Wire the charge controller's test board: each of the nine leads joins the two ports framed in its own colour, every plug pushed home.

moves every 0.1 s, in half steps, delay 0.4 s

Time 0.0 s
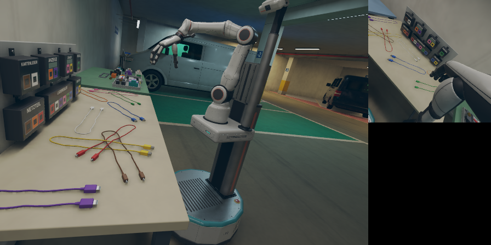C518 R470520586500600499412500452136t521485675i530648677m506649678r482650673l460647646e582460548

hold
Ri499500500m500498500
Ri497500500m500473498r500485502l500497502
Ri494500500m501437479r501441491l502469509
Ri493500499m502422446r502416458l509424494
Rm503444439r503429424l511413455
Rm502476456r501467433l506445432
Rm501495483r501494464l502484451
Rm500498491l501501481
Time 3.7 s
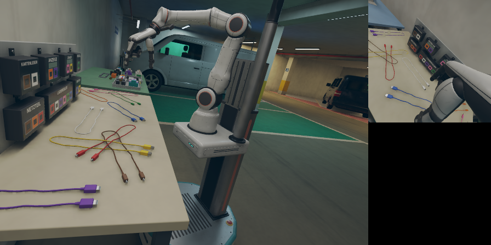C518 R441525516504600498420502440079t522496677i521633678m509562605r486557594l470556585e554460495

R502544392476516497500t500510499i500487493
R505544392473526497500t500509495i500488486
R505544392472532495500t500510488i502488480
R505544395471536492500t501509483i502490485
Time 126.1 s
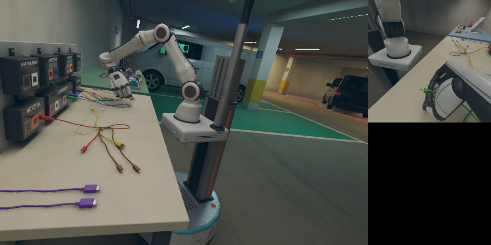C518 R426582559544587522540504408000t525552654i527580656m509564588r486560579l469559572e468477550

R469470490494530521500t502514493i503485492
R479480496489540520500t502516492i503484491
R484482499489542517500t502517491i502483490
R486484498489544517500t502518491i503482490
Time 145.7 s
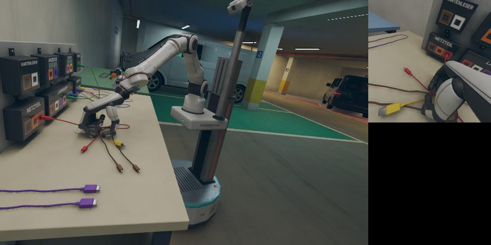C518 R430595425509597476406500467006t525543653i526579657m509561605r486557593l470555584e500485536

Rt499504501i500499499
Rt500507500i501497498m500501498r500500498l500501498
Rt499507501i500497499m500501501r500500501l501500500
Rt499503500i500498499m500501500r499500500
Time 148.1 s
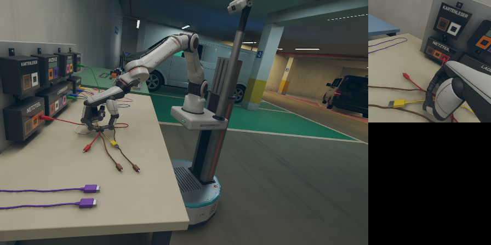C518 R431586426509597476406500467000t525552654i527571656m509564589r486560580l469559572e502482539

R541456509501494499500
R563460509501492499500
R585472509500488500500
R582488509500488500500
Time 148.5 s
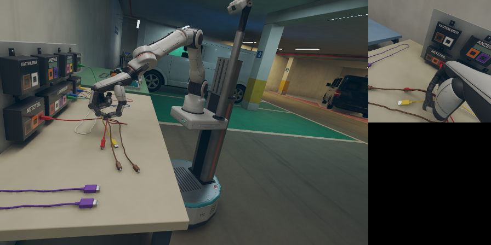C518 R437573426509597475406499465000t525552654i527570656m509564589r486561579l469559572e506476544

R564500511501492499500
R556504511501492499500
R554506510500492497500
R553512511500494497500
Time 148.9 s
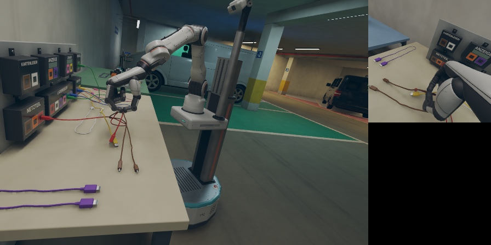C518 R452566428510597476409499458000t525552654i527571656m509564589r486561579l469559572e513471550

R546524516501494499500
R543526516500492500500
R543532518500492500500
R539554526501490499500
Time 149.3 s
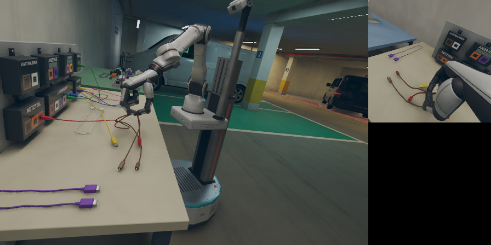C518 R464567430512597477411500454000t525552654i527571656m509564589r486561579l469559572e517468554

R532576533500488497500
R518580533499490499500
R504568528499494499500
R492546517
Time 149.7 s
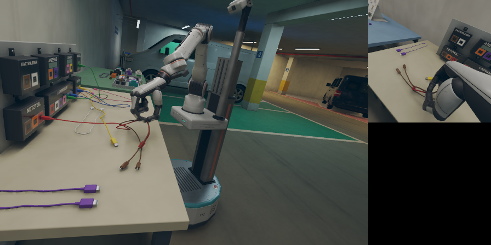C518 R475576434513597479415500448000t525552654i527571656m509564589r486561579l469559572e520466556

R488528510t500507498
R490510505t499500504i499502503m500500503r500499502l501499502
Rt497487512i496522512m500498509r500497509l501497507
Rt496475514i495533512m500496512r500498508l501498508
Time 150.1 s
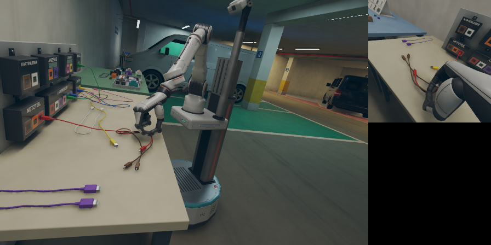C518 R477592439515597479418500443000t525552654i527571656m509564589r486561579l469559572e518468554

Rt497474511i496534510m499498512r500498511l501498509
R502504504501500501500t498476507i497528506
Rt498481504i498520504m500501505r500498504l500498504
Rt496485502i499515503r500500502l500499502
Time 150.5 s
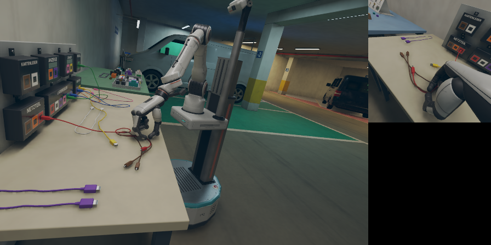C518 R475593440515596478417500444003t523547661i525581664m509563595r486558585l470557576e518468553

R499512504t496489500i499510502
R489498506t494493499
R479478508t495497498i499504501
R478456506t499503499i499500500
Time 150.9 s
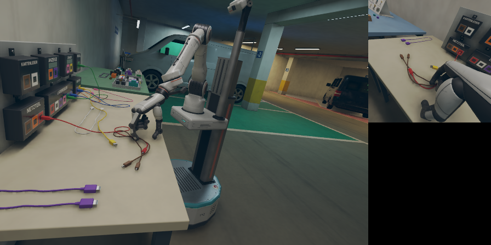C518 R475591439514597478418499443037t523528668i521612671m509561605r486557593l470555584e518468554

R485440505t503504502i500493499
R489440506i501492499
R489444506t503502502i501493499
R493466504t499500501
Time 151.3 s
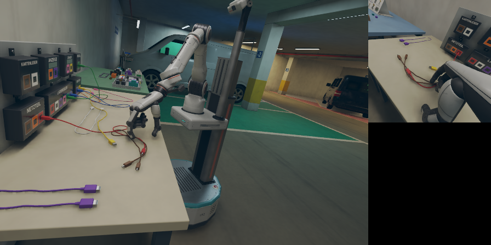C518 R472586440515597479417500443047t517522667i520619673m509562606r486557594l470555585e518467556

Rt499499501
Rt500499501
hold
hold
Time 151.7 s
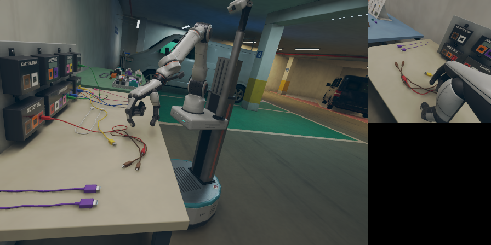C518 R470576441514597478417500444040t521525670i521611672m509562606r486557594l470555585e519465561

R500494503497500503500t501501497i500497495
R497492503493502504500t502506488i502492485
R493490502489504506500t502511485i502489486
R489492498487502505500t502510488i502489491
R483494495486500503500t501509494i501490498
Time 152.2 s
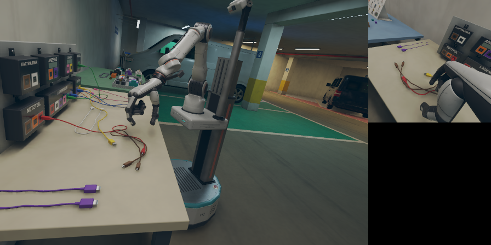C518 R470576441514597479418500443040t521524671i521610672m509562606r486557594l470555585e519464561

R477498492484498502500t501506498i501494499
R463500484483490501500t501505500i501496500
R447500475482482502500t499496502i500499500
R435504469482478499500t499497499i500496499m500500499r500500499l500501499
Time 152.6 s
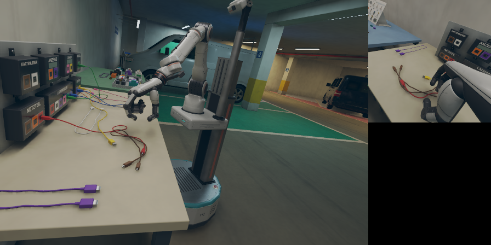C518 R468574440511595472417493445024t523534657i524598657m509562606r486557594l470555585e520464563

R433508470483478495500t500500499i500499500m499500500r499500500l501500500
R445504476487484490500i500499500
R458502483493492487500t501506499i500497499m500500498r500500498l500500498
R470500485497494486500t501503500i500501500m500501500r501500500l500501500
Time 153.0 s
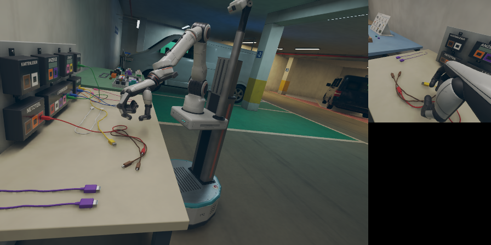C518 R458575434513591460423484439017t524538656i525592657m509562606r486557594l470555585e512467558

R473504488501496484500m500500501l500500501
R477508489505496486500r500500501
R480510492507496487500
R487510496507498490500
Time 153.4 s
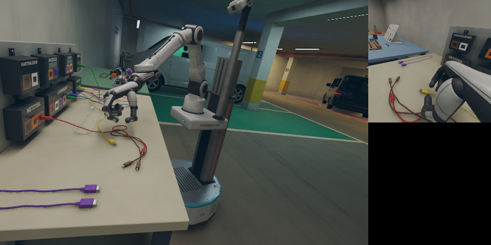C518 R449577429523587456428485432014t524540654i525590656m509561605r485557593l470555584e505471553

R493508499505500494500
R497504500503502497500
R500498503501500499500
R500498503
